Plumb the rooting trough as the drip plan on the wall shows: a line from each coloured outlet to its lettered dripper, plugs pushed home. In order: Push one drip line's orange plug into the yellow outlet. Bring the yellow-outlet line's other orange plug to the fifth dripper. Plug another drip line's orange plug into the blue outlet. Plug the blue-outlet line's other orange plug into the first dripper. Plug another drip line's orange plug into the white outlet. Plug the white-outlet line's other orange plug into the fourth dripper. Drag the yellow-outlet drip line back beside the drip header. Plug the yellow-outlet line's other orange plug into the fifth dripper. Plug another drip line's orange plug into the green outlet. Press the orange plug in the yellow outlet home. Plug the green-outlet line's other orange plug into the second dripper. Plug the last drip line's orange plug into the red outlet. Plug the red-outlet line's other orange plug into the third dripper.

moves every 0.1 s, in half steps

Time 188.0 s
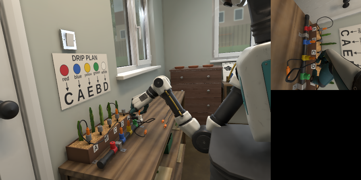C510 R498574460474582551411501454014t517527606i517567608m506544575r490540566l479539559e567588408

B498516500
B496532500
B494543500
B494547500
B495541500
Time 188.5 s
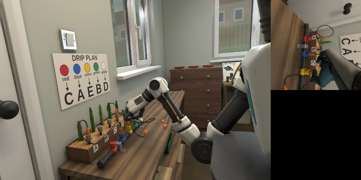C510 R491573441474582551411501454014t517527606i517567608m506544575r490540566l479539559e561587392

B497528500
B499511500
hold
hold
R502496498
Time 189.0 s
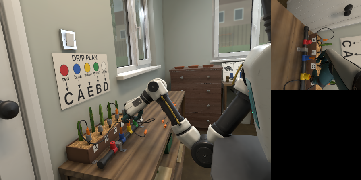C510 R490574439474582551411500454014t517527606i517567608m506544575r490540566l479539559e559588387

hold
hold
hold
hold
R508494510500504500500
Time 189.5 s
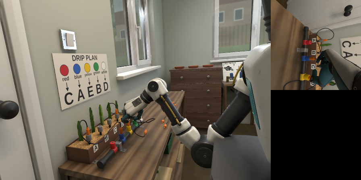C510 R489574438474582551411501454014t517527606i517567608m506544575r490540566l479539559e559588387

R515492523500508500500
R524488543500516500500
R533488560500522500500
R543484576500526500500
R548482588502530500500
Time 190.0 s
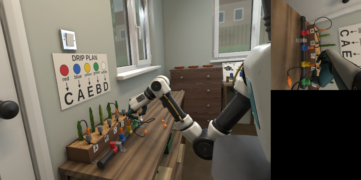C510 R497572452482582554405501468014t517527606i517567608m506544575r490540566l479539559e566588399

R552486594502534502500
R554494594500536502500
R554514590500536500500
R554532584500538500500
R549556570502536500500
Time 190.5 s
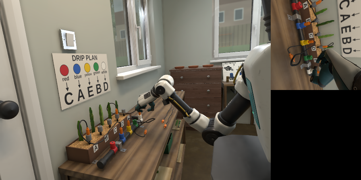C510 R510575474499582557400500498014t517527606i517567608m506544575r490540566l479539559e583586418

R542570556502534500500
R525586531502524500500
R506590504502514500500
R487576473
R476554451
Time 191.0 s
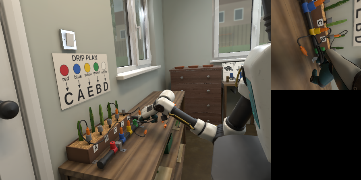C510 R514594479508582556401500513014t517527606i517567608m506544575r490540566l479539559e591591411

R471524441
R473510441
R476500449
R482498459
R491496476
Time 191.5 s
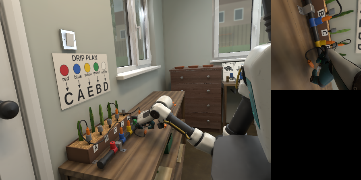C510 R508598466507582557401500513014t517527606i517567608m506544575r490540566l479539559e582595395

R497496488
hold
hold
hold
R498502494494498502500
R497508488490496502500
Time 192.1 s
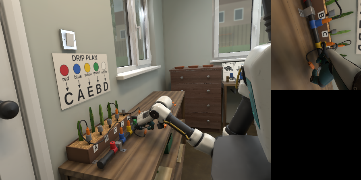C510 R507598465507582556401500512014t517527606i517567608m506544575r490540566l479539559e581595394

R497516488488496501500
R496518490492498502500
R498518494
R498512496
R500506498
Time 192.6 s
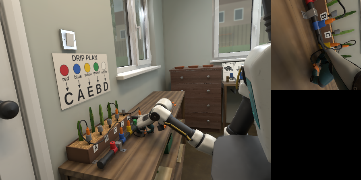C510 R506603463505586551401500511014t517527606i517567608m506544575r490540566l479539559e583595394

R500500498
hold
Rt500505500i500495500
hold
Ri500494500
Ri501494500
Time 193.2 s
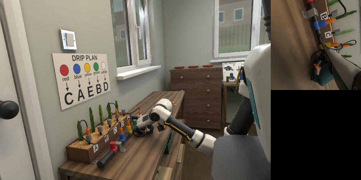C510 R506603463505586551401500511007t517531606i518563608m506544575r490540566l479539559e583595394

Rt500501500i501494500
Rt500502500i501494500
Rt500499500i500499499
Rt501510495i502489494m500500498r500500499l500500499
Rt503521488i505480486m500500497r500500497l500500497
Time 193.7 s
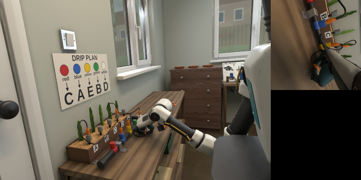C510 R506603463505586551401500511003t517533606i519557608m506544574r490540566l479539559e583595394

Rt503522487i505480486m500500497l501500497
Rt502518490i504483489m500500497r500500497
Rt502513493i503486492m500500497r500500497l501501498
Rt501513493m500500497l501501498
Rm500500497r500500497l500500498
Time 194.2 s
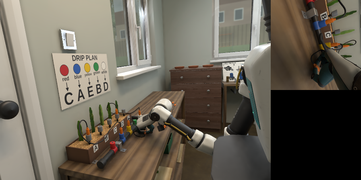C510 R506603463505586551401500511002t518533607i518557608m507544569r490540561l479540555e583595394

Rm500500497l500500498
Rm500500497r500501497l500500498
R500492498
R500482498m500500497r500501498l500501498
R500466500498500500500
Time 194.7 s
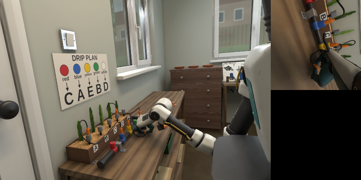C510 R506602463505586551401500511002t518533607i518557608m507544565r490541557l479540552e582595395

R500450500496502504500
R500440506490506510500m500501499r499501499l500501499
R497438512481512515500
R495432520471518523500
R493426526463522530500r500502499
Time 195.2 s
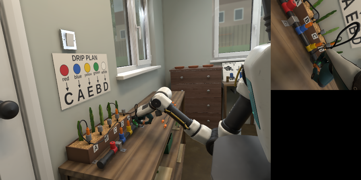C510 R505588466498593538403490520003t518533607i518557608m507545563r490542556l478542551e581592405

R493418528458524534500
R495418528458524534500t501515492i503485491r500501500
R493416528458524534500t502514493i503486492
R493418528458526534500
R493418530458526536500i503486491
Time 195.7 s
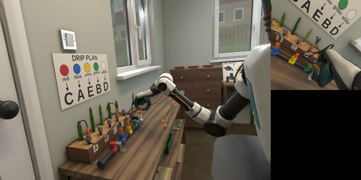C510 R502569472476597507415475546002t517533607i518556609m507545563r490543556l478542550e589580428

R491426530458526536500
R487434533458524536500
R478448535458524536500
R470462541458526536500
R460476546458526536500
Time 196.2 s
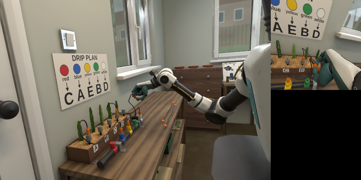C510 R496556480447583483435473571002t518533607i518556609m507545563r490543556l478542550e596571439

R452490550458526534500t501516491i503485490
R446500552458526534500t502518489i504482488
R444504552460526536500t503521487i505480486
R442504553460526536500t503523485i505478483
R446508550462524534500t504525483i506476481
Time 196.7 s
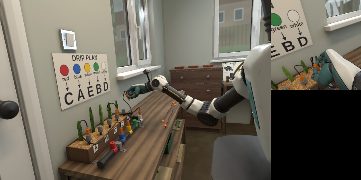C510 R482556493422556472458486589002t517534606i518556609m507545563r490543556l478542550e586571437

R450516544465522530500t504527481i506474479
R461532530471518523500
R471548517481514517500
R484554505490508510500i506474478
R494544498t503523485i505477482r500500499
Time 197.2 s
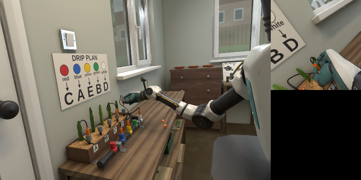C510 R474565499412538473469497595001t518535606i519557609m507545563r490543556l478542550e578573433

R498524496498502502500t502519489i504480486m500501498r500501498l500501499
Rt502515492i503484489
R500500498500502500500t502513493i503485491m500500499r500501499
Rm500500501r500500501l500499501
hold
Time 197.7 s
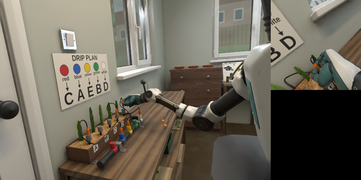C510 R474568499411537473470498596002t518534607i518556609m507546561r490544555l478542550e578574431

hold
hold
hold
hold
hold
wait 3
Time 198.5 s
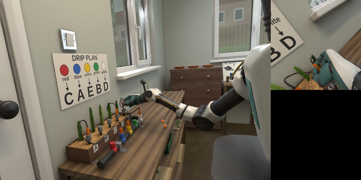C510 R474568499411537473471498596002t518534607i518556609m507546562r490544555l477542550e578574431

R500496498500486502500
R500498498498472502500
R500496500498462502500t502515492i504484489m500499501l501500500
R500496498496460502500t502518490i504482487
R498492498496462504500t503520488i505480485
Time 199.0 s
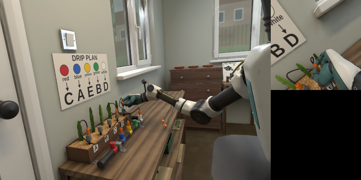C510 R474568499418536455451499587002t518534607i518556609m507545563r490544555l478542550e577567438

R500492498498466504500t503523486i505478483
R500494496500474504500t503525484i506476481
R500494496500484502500t504527481i507474478
Rt503523485i505477482m500500499
Rt503519488i505480485m500501498r499500499l500501499
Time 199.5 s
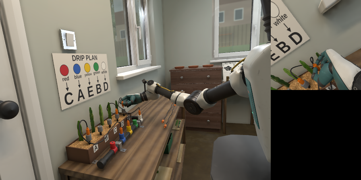C510 R473568498427533440436499577001t518534606i518556609m507545563r490544555l478542550e572557442

Rt502515492i504484489r499501498
Rt501513494i503486491r500500499
Rm500500501l500499501
hold
hold
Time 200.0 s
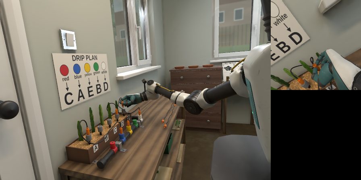C510 R473568498427533440436499577002t517534607i518556609m507546562r490544555l477542550e572557442

hold
hold
Rr500500501l501500500
R502494494
hold
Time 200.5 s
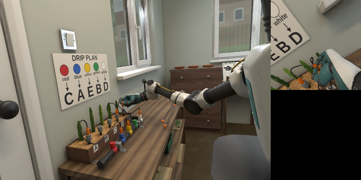C510 R473568498427533440436499577002t517534607i518556609m507546562r490544555l478542550e572557442

R504496496
hold
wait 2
R500494496
hold
R500496496500500498500
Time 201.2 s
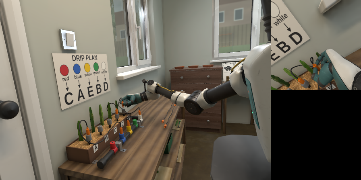C510 R474568498427533440436499577002t517534607i518556609m507546562r490544555l478542550e572557442

R500500496498500496500
R500504498498500494500
R500508498
R500510496
R500512494
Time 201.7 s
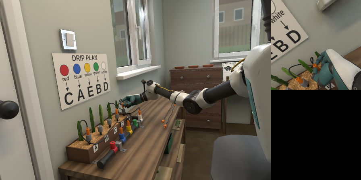C510 R473570498428534439436502577002t517534607i518556609m507546562r490544555l478542550e571557442

R502512496
R502512496504500504500
R502514494506500504500t503516491i504484488
Rt502519489i504481486m500499501
R504510494502500500500t502522487i505479484
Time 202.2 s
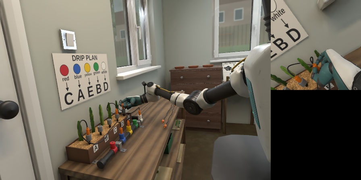C510 R473572498427534440436498577002t519534606i519556609m507545562r490544555l478542550e571557442

Rt502524485i505477482
Rt503526483i506475479
R502506496t503527482i506474478
hold
hold
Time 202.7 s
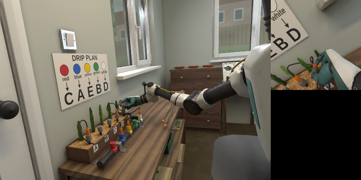C510 R473572498427534440436497577001t519534606i519556609m507545563r490544555l478542550e571557442

hold
R504514496508500504500
R504526496518500511500
R506536496523500513500
R506544498523500513500
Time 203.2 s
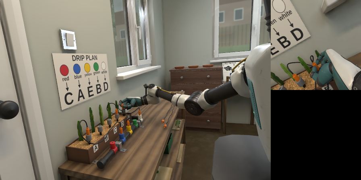C510 R473573498425535444436483575000t523536606i519557608m507545563r490544555l478542550e572558442

R506544498518500509500
hold
Ri506474479
R502526494
hold
R502520494
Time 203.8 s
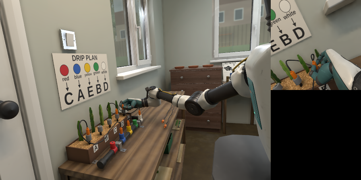C510 R474575498423536447437476574000t526537605i519557608m507545563r490544555l478542550e572559442

R502508496500500498500
R502498496500500500500t498515491i504482489
R500498496t500503499i501496499
R500498494t500498500i500501500
Rt500497500i500504500
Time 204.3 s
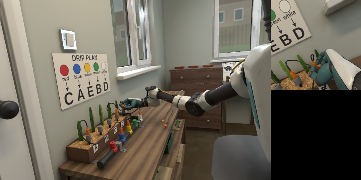C510 R474575499423536447437476574001t527535606i519558609m507545563r490544555l478542550e573560442

Rt498493500i499509499m500500502r500499501l500499501
Rt495490502i499511499m500499506r500499502l501497503
Rt493492501i499507499r500498506l500499504
Rt494498500i500502500m500500506r500499504l501499503
R506492500t496501499i500499500m500500505r500498506l501500505
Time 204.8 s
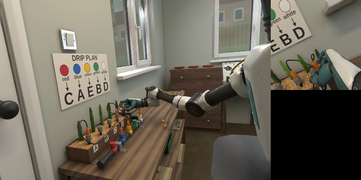C510 R473575498423536447437476574016t519526607i518568608m507544570r490541561l478540555e574560441

R514484505m500500504r500499505
R527470513t499501500m500500503l500500504
R545454522502498500500t499501500r500500502
R565446523504496496500
R588446512509492488500
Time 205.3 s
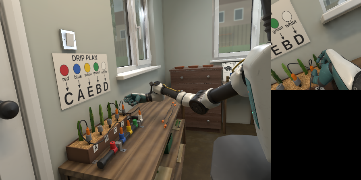C510 R483567503425538446436476573014t517527606i517568608m507544574r490540566l478539559e580558445

R602454497515486481500
R611460485517482475500
R613470483519480473500
R615488481521480471500
R611512485523478469500
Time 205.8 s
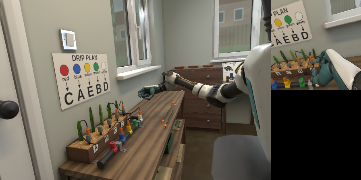C510 R510562500443561445422481560014t517527606i517568608m507544574r490540566l478539559e604553450

R605538487523478467500
R595560490521476469500
R584576492521478469500
R572584493521480471500
R560590495519482475500
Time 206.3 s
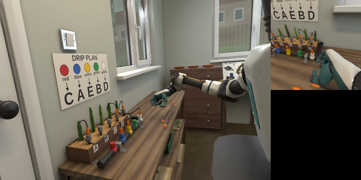C510 R532580499470581450410493542014t517527606i517567608m507544574r490540566l478539559e617548451

R546590494515484479500
R530582495511490484500
R516564497506494490500
R506546496504496494500
R502528496
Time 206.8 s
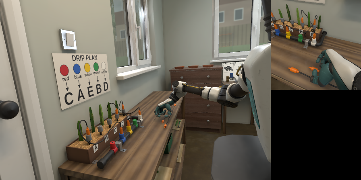C510 R537597499482587454407500535014t517527606i517567608m507544574r490540566l478539559e616554448

R500512496
R502500498502500498500
hold
hold
R500496496
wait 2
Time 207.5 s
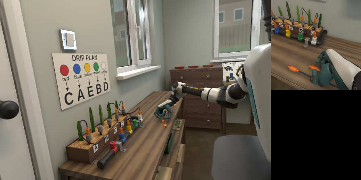C510 R537599499483587455406501535014t517527606i517567608m507544574r490540566l478539559e615555448

hold
R502508498
R502520500500502502500
R502524500
R500520498
R500510498
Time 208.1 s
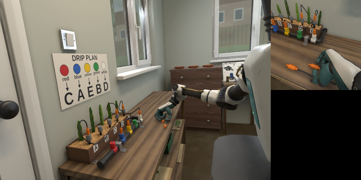C510 R538603499482587454407500536014t517527606i517567608m507544574r490540566l478539559e613557447

hold
R502496498
Rt500504500i500495500
hold
Rt500504500i501495500
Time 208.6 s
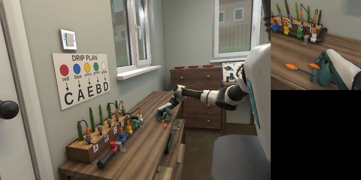C510 R538604499482587454407500536011t518529606i517565608m507544574r490540566l478539559e613557447

Ri501495500
Ri501495500
Rt499502500i500495500
Rt499503500i500495500
Rt500501500i500499500
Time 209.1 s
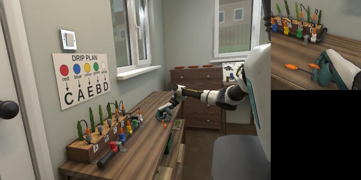C510 R538604499482587455407500536004t518532607i518557608m507544574r490540566l478539559e613557447

Rt501511495i502490494m500500498r500500499l501500499
Rt502521487i504481486m500500497r500500497l501500497
Rt503527482i506476481m500500497
Ri506476481m500500497r500500497l500500497
Rm500500497r500500497
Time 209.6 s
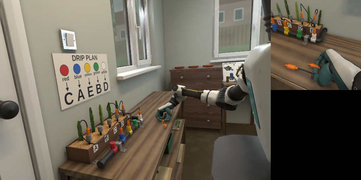C510 R538604499482587455407500536001t518534606i518557608m507544571r490540563l479539556e613557447

Rt503527481i506475480m500500497r500500497l500500498
Ri506474480m500500497r500500497l501501498
hold
Ri506474479m500500497r500501497l500501498
hold
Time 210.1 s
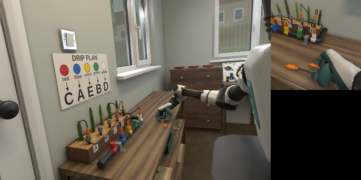C510 R538604499482587455407500536001t518535606i518557609m507544566r491540559l479541553e613557447

R500496496m500500497l500500498
R500488496m500501498r499501499l500501498
R500476496
R498460496504498500500
R492448492510496502500r500502499
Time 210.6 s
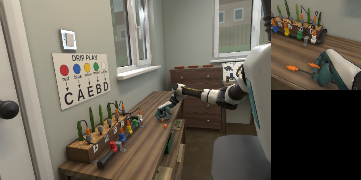C510 R537601499482588455407500536001t518535606i518557609m507545563r490542557l478542551e614556447

R483450487522490505500
R475456483532486505500
R465460476542480508500
R459456474548476510500
R457456472552474512500
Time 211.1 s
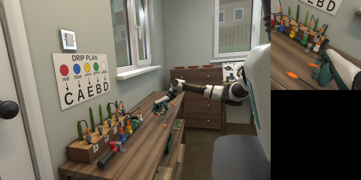C510 R531591496482596478403487522001t518535606i518557609m507545563r490543556l478542551e620553448

R455456472552474510500
R457456472552474510500
R455456472552474510500
R455460470554474510500
R455464470554474510500
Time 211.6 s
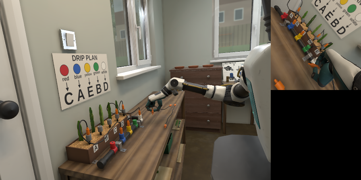C510 R521582493476596512403477495001t518535606i518557609m507545563r490543556l478542551e622555446

R453470468554472512500
R453474468552474510500
R450480464552474510500
R448484464552474510500
R446486464554474510500
